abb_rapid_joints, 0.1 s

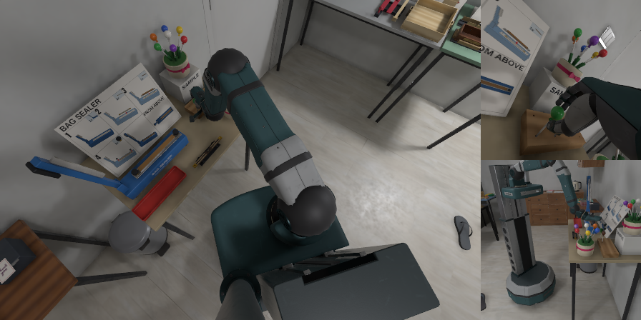R joints -13 71 90 -44 8, 719 172 113, 42 19 -89, 89 9 44, 35, tips 15 22 125, 21 72 126, 4 72 125. Torso joints 809. Camera -2 157 938, 40 -11 -91, -27 -96 0
MoveAbsJ [-13.0,70.8,89.8,-44.2,8.3], vmax, fine, tool0;
g_MoveTo 35.1;
Set_thumb [15.1,21.9,124.7];
Set_index [21.2,72.2,125.8];
Set_middle [4.0,71.9,125.5];
Set_torso [809.0];

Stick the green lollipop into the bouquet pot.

MoveAbsJ [-13.0,70.9,89.7,-44.2,8.3], vmax, fine, tool0;
g_MoveTo 32.8;
Set_thumb [15.7,26.0,124.7];
Set_index [21.2,69.7,125.8];
Set_middle [3.9,69.8,125.5];
